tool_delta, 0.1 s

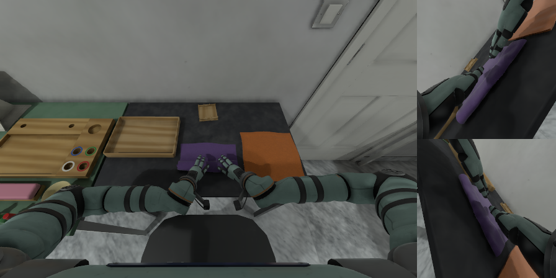R 90 595 218, -7 99 13, -46 -14 88, 24, tips 47 87 62, 22 120 82, 3 129 86. L -44 595 213, 3 99 14, -21 14 -97, 24, tips 47 -87 62, 22 -120 81, 4 -129 86. Base. Head 0 50. Camera 1386, 0 83 56, 100 0 0

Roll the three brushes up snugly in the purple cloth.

R501502511483500500499t500500500i500500499 L500497512517500500499t500500500i500500500m500501501 B500500500
